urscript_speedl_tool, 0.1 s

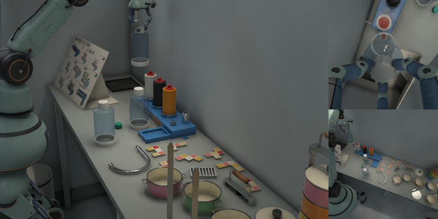R -112 400 1918, 1 100 1, -95 1 -31, 33, tips 0 -26 146, 21 12 146, -20 11 146. Base. Camera 777, 0 39 92, 100 -1 0

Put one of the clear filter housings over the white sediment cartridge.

speedl(in_tool([0.164, -0.074, -0.013, 0.00, 0.00, 0.00]), a=5)
rq_move(222)
set_thumb([0.000, 0.000, 0.000])
set_index([0.000, 0.000, 0.000])
set_middle([0.000, 0.000, 0.000])
set_base([0.000, 0.000, 0.00])
